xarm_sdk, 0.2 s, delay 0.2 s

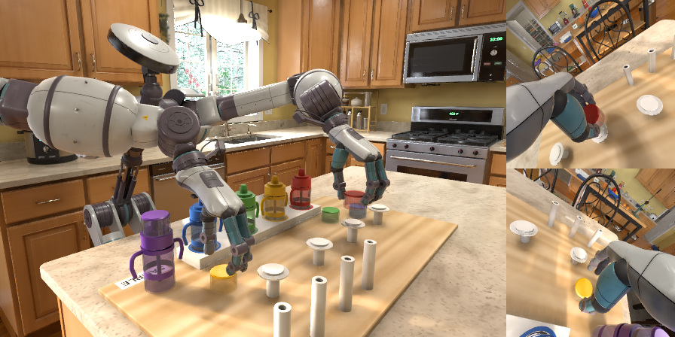R 778 -265 81, 0 0 -100, 99 -16 0, 71, tips 21 12 153, 34 103 155, 9 104 154. L 878 77 141, 1 0 -100, -100 1 -1, 42, tips 21 -25 153, 34 -87 154, 9 -88 154. Base. Camera 1218 -667 373, -65 73 -21, 74 67 0
right.set_servo_cartesian([777.6, -264.6, 81.5, 179.9, 0.2, 81.0])
right.set_gripper_position(504)
right.move_thumb(20.9, 12.4, 153.5)
right.move_index(33.6, 103.3, 155.1)
right.move_middle(8.8, 103.5, 154.1)
left.set_servo_cartesian([877.7, 77.1, 141.5, -179.4, -0.3, -90.4])
left.set_gripper_position(303)
left.move_thumb(21.2, -25.0, 152.9)
left.move_index(34.1, -87.5, 154.4)
left.move_middle(9.1, -88.2, 154.2)
base.move(0.0, 0.0, 0.0)

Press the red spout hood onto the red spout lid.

right.set_servo_cartesian([777.6, -264.4, 82.0, 179.8, 0.3, 81.0])
right.set_gripper_position(507)
right.move_thumb(20.8, 11.7, 153.6)
right.move_index(33.6, 103.5, 155.1)
left.set_servo_cartesian([794.6, 115.2, 171.8, -180.2, -0.2, -90.4])
left.set_gripper_position(197)
left.move_thumb(24.5, -60.4, 142.8)
left.move_index(31.8, -70.1, 150.4)
left.move_middle(7.9, -71.5, 148.9)
base.move(0.0, -0.1, 0.0)
